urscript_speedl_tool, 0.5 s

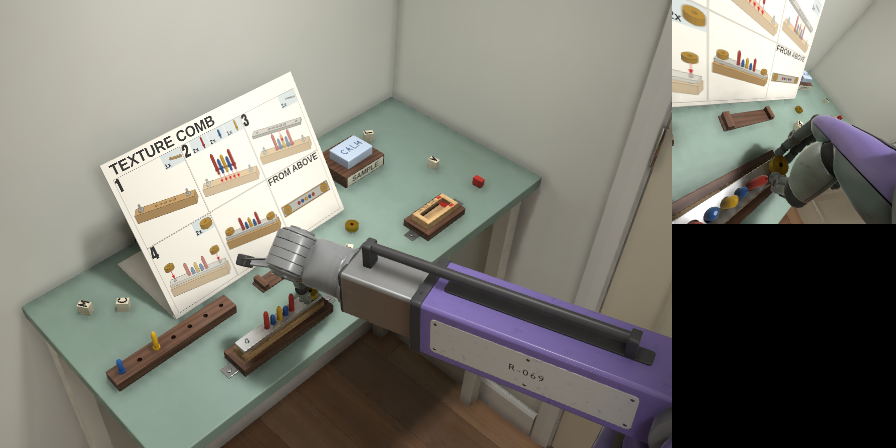R -44 971 883, 1 100 0, 27 0 96, 21, tips 15 30 121, 24 66 123, 6 66 123, -8 29 64, -17 31 57. Base. Camera 1030, 0 68 74, 100 0 0

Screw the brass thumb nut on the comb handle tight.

speedl(in_tool([0.001, -0.001, 0.000, 0.01, 0.00, -1.60]), a=5)
rq_move(186)
set_thumb([-0.001, -0.022, 0.005])
set_index([0.002, 0.010, 0.002])
set_middle([0.000, 0.013, 0.003])
set_ring([0.000, 0.000, 0.002])
set_little([0.000, 0.000, 0.000])
set_base([0.000, 0.000, 0.000])
